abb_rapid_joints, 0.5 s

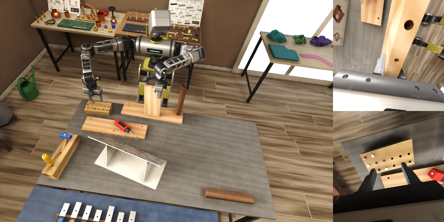R joints 90 60 -91 86 90 -89 26, 484 -361 885, 0 0 -100, -1 100 0, 66. L joints 122 19 -113 74 122 -88 137, 504 95 1043, 1 0 -100, -100 2 -1, 18. Torso joints 346. Base. Camera 1331 177 1921, -63 -2 -78, -12 99 8
T_ROB_R: MoveAbsJ [90.1,60.2,-91.3,86.3,90.1,-88.6,25.8], vmax, fine, tool0;
T_ROB_R: g_MoveTo 65.8;
T_ROB_L: MoveAbsJ [122.5,18.8,-112.8,74.0,121.8,-88.1,137.3], vmax, fine, tool0;
T_ROB_L: g_MoveTo 17.9;
Set_torso [345.8];
Set_base [0.0,0.0,0.0];

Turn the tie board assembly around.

T_ROB_R: MoveAbsJ [90.1,60.4,-91.3,86.6,90.1,-88.5,25.9], vmax, fine, tool0;
T_ROB_L: MoveAbsJ [118.5,20.3,-114.0,75.0,118.7,-85.1,136.5], vmax, fine, tool0;
T_ROB_L: g_MoveTo 0.5;
Set_base [0.0,-0.1,0.0];
